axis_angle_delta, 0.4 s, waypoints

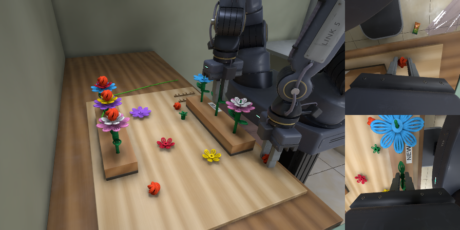R 309 -7 121, 0 0 -100, -100 0 0, 13. L 268 204 27, 0 0 -100, 26 97 0, 26. Base. Camera 681 511 432, -32 -79 -53, -93 37 2

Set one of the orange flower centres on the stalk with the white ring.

right position: 0.0 0.0 -0.9; gripper: 3.0
left position: 0.0 0.0 0.0; gripper: 2.5
base: 0.0 0.0 0.0
